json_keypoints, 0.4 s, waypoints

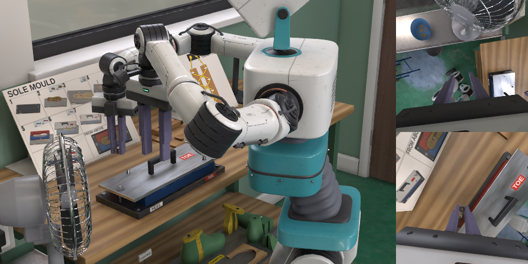R 550 -53 108, 0 0 -100, -100 1 0, 16. L 300 321 288, 1 0 -100, 91 -42 0, 45. Base. Camera -152 1599 887, 25 -89 -38, -97 -26 -1
{"right": {"points": [550.2, -52.8, 228.2, 568.0, -53.2, 108.2, 532.1, -52.7, 108.3]}, "left": {"points": [299.7, 320.5, 408.0, 329.5, 306.9, 288.1, 271.0, 334.3, 287.8]}, "base": [0.0, 0.0, 0.000]}

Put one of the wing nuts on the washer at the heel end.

{"right": {"points": [556.0, -18.8, 233.0, 566.0, -18.9, 113.0, 545.9, -19.1, 113.0]}, "left": {"points": [299.5, 320.2, 407.7, 329.4, 306.4, 287.9, 270.9, 333.9, 287.6]}, "base": [-0.1, 0.0, 0.000]}
